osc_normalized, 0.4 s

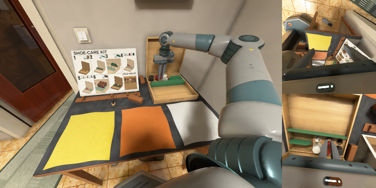R 630 -445 79, 0 0 -100, 30 95 0, 13. L 566 336 282, 1 -50 -87, 100 1 0, 128. Head -26 41. Camera 130 -37 459, 67 -33 -66, -43 -90 0

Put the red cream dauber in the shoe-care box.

[0.002, 0.007, -0.016, 0.000, 0.000, 0.000, 0.88, 0.000, 0.001, 0.000, 0.000, 0.000, 0.000, -1.00, 0.000, 0.000]
